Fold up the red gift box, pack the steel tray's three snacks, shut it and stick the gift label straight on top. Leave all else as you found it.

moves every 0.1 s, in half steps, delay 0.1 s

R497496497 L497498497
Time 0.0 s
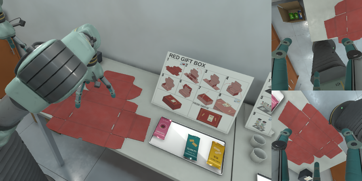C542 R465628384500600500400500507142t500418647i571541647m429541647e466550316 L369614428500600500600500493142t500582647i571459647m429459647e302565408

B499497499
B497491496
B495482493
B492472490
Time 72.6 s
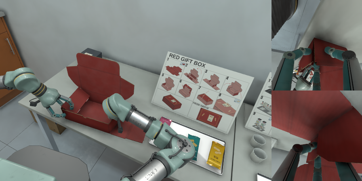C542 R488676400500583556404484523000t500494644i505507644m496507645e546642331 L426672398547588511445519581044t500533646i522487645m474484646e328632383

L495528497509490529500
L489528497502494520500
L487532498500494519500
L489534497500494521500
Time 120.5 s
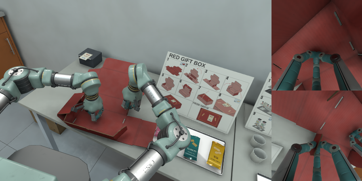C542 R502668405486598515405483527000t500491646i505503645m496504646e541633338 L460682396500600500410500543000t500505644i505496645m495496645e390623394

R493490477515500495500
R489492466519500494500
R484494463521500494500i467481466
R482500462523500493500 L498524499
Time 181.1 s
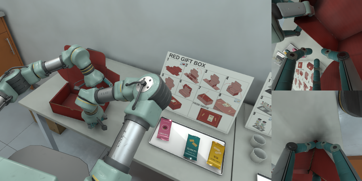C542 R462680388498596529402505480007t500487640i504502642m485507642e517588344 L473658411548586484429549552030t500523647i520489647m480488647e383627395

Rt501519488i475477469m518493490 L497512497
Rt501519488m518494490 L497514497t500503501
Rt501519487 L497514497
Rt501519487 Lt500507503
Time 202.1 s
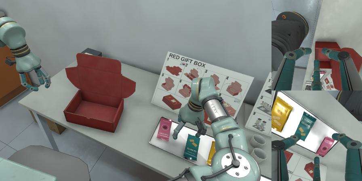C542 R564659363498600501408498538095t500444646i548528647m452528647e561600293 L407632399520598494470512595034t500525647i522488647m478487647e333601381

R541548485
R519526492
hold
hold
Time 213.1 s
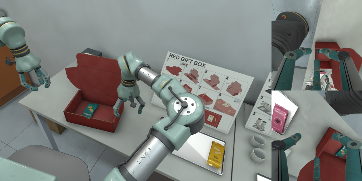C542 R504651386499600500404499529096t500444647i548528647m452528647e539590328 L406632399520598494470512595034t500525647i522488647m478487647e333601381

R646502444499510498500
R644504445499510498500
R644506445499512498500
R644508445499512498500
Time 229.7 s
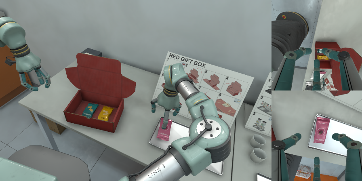C542 R542658382500600500578500438096t500444647i548528647m452528647e552595312 L407632399520598494470512595034t500525647i522488647m478487647e333601381

R530536495502460499500
R521530494
R513520496
R507510496
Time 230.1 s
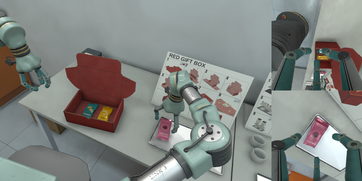C542 R550666382500600500595500470096t500444647i548528647m452528647e554599312 L407632399520598494470512595034t500525647i522488647m478487647e333601381

R501502497500500500500
R499498498
hold
hold
hold
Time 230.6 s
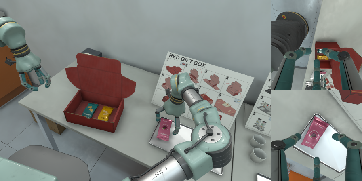C542 R551668382500600500596500471096t500444647i548528647m452528647e555600311 L407632399520598494470512595034t500525647i522488647m478487647e333601381

hold
R496496499
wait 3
R501526496500498500500t500498500i502501500m498501500
R502552493500496500500
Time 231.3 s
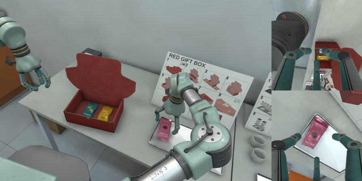C542 R550667382500600500596500471096t500444647i548528647m452528647e555600312 L407632399520598494470512595034t500525647i522488647m478487647e333601381

R503562491
R505546494
R508528493
R513514494
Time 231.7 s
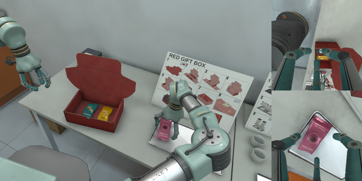C542 R551677381500600500596500472099t500442647i550529647m450529647e556605312 L407632399520598494470512595034t500525647i522488647m478487647e333601381

R513510494
R511510495
R507510496
R503508497
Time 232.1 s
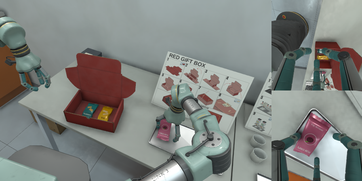C542 R553680381500600500596500472100t500442647i550529647m450529647e557607311 L407632399520598494470512595034t500525647i522488647m478487647e333601381

hold
hold
hold
Rt500511500i493496500m506496500
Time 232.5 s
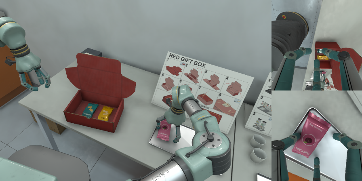C542 R554681380500600500596500472100t500441647i550529647m450529647e557608311 L407632399520598494470512595034t500525647i522488647m478487647e333601381

Rt500514500i490494500m510494500
Ri490494500m510494500
Ri490494500m510494500
Rt500509500i496497500m504498500
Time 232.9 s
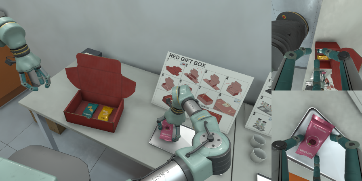C542 R554681380500600500596500472080t500452647i541524647m458524647e557608311 L407632399520598494470512595034t500525647i522488647m478487647e333601381

R497498499t500504500i496497500m505497500
Rt500505500i496498500m504497500
Rt500502499i497498499m503498499
Rt500506499i493496498m507496498
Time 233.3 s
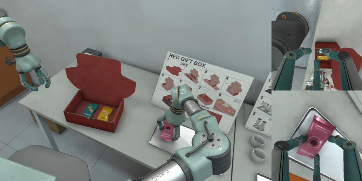C542 R554681380500600500596500472069t500457647i536521647m464521647e557608311 L407632399520598494470512595034t500525647i522488647m478487647e333601381

Rt500510498i489493497m511493497
Rt500511498i489493497m511493497
Rt500511498i490493498m509494498
R497498499
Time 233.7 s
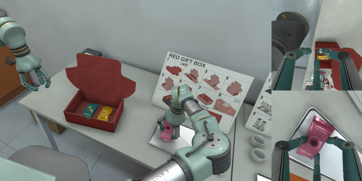C542 R554681380500600500596500472055t500461646i529518645m471518645e557608311 L407632399520598494470512595034t500525647i522488647m478487647e333601381

R496498499t500507499i497497500m503497500
Rt500505499i499498500m501498500
R496498499t500504500i500499500m500498500
Rt500503500i501499500m500498500
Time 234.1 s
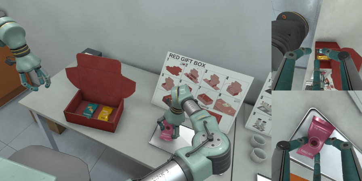C542 R553681381500600500596500472051t500464646i526517645m473518645e557608311 L407632399520598494470512595034t500525647i522488647m478487647e333601381

R496498499m500498500
Rt500502500i501499501m499498501
Rm499499500
Ri501499500
hold
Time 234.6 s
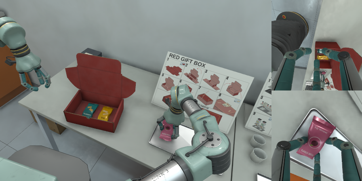C542 R553681381500600500596500472054t500463647i528518646m471519646e557608311 L407632399520598494470512595034t500525647i522488647m478487647e333601381

Rt500502500m500498500
Ri501498500
R497488499
R497470499
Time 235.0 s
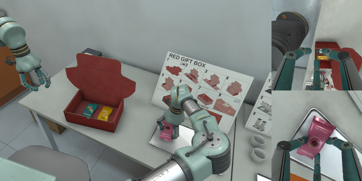C542 R553681381500600500596500472055t500463647i528519646m470519646e557608311 L407632399520598494470512595034t500525647i522488647m478487647e333601381

R496450499
R490436501
R484432501500510500500
R481432500500526500500
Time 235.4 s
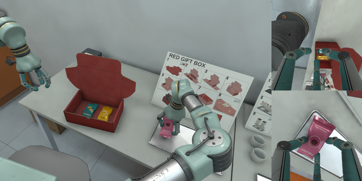C542 R552673381500600500596500472055t500462647i529518646m471519646e556604311 L407632399520598494470512595034t500525647i522488647m478487647e333601381

R475434499500546500500
R466438498500562500500
R455446497500572500500
R445456498500576500500m499499500e483472512
